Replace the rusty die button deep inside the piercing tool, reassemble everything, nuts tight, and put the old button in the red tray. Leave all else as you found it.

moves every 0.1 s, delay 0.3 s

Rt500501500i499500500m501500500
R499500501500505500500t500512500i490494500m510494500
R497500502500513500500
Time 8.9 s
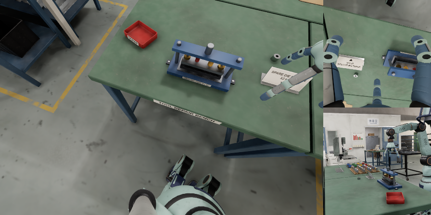C569 R585581294500600499422500562142t500418647i571541647m429541647e552506215

R496500503500517500500t500511500i491495500m509495500
R496500503500518500500t500507499i491495499m509495499
R495501504500519500500t500506500i491495500m509495500
R494501505500519500500t500505500i491495500m509495500
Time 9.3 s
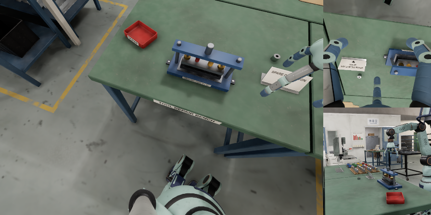C569 R584581295500600499433500574124t500430647i561535647m439535647e552506215

R494501505500519500500t500506500i490494500m510494500
R494501505501518500500t500507500i490494500m510494500
R493502505501518500500t500508500i490494500m510494500
R492502505500519500500t500508500i490494500m510494500
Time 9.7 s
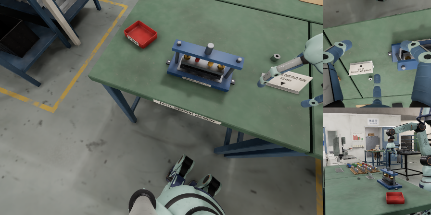C569 R582581297500600499453501588107t500436647i552530647m448530647e552507216

R493503506500518501500t500508500i490494500m510494500
R493504506500518501500t500508500i490494500m510494500
R494505505500518500500t500508500i489494500m511494500
R494506504500519500500t500511500i489494500m511494500
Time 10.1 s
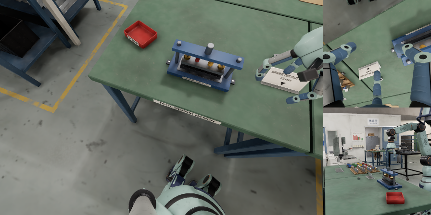C569 R579582299500600500483500599079t500447647i539522647m461522647e552507217

R495506504500519500500t500512500i489494500m511494500
R496506503501518500500t500512500i495497500m505497500
R497506502501518500500t500512500i496498500m504498500
R498506501500518500500t500507499i498499499m502499499
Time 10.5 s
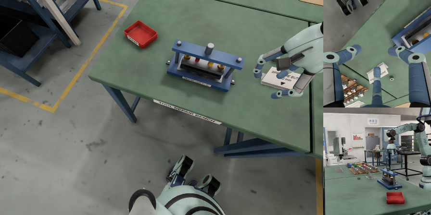C569 R576585301500600499508501600056t500457647i528516647m472516647e553507218

R499506502500519500500t500510497i485491494m515491494
R499505501500518500500t500505500i499499500m501499500
R499505500500518500500t500510497i488493495m512493495
R500505500500518500500t500520492i480488487m520488487
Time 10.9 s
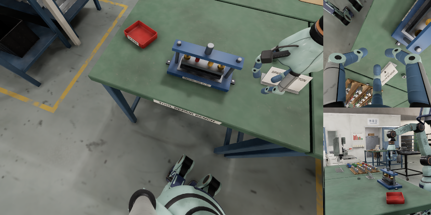C569 R575587302500600500536500593040t500469646i523513647m477513647e553507219

R500504500500514500500t500499501i505503502m495503502
hold
hold
hold
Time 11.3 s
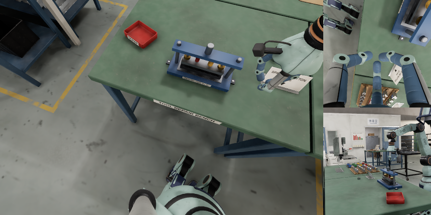C569 R575589302500600500559500580004t500485641i507503639m493503639e553507220

hold
B504502505
B514508519
B526517536
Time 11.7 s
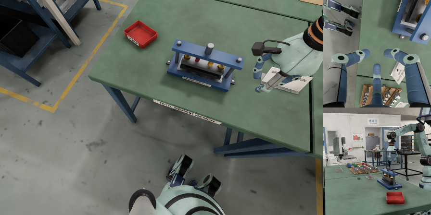C569 R575590302500600500561500579034t500474646i522512647m478512647e553507220

B537524552
B544529560
R500500501 B546530563
B543528560
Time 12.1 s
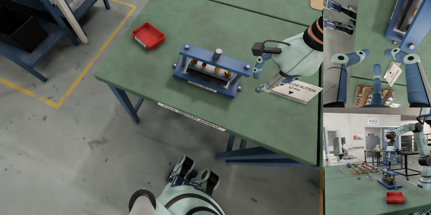C569 R575590302500600500561500579035t500474647i522513647m478513647e553508218

B535523550
B525516536
B512508518
hold
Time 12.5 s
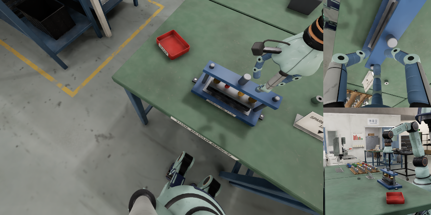C569 R575590302500600499561500579035t500474647i522513647m478513647e552507217

hold
hold
hold
hold
